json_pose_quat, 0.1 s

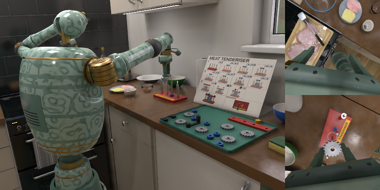R 646 -171 153, 0 0 -100, -96 -28 0, 54. L 336 330 284, 29 0 -96, 0 -100 0, 110. Base. Camera -594 -989 446, 74 61 -27, 62 -78 -6
{"right": {"position": [0.646, -0.171, 0.153], "rotation": [0.000, 0.801, -0.598, 0.000], "gripper": 0.054}, "left": {"position": [0.336, 0.330, 0.284], "rotation": [0.001, 0.989, 0.000, 0.148], "gripper": 0.110}, "base": [0.000, 0.000, 0.000]}

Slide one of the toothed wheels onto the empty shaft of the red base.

{"right": {"position": [0.646, -0.170, 0.148], "gripper": 0.049}}
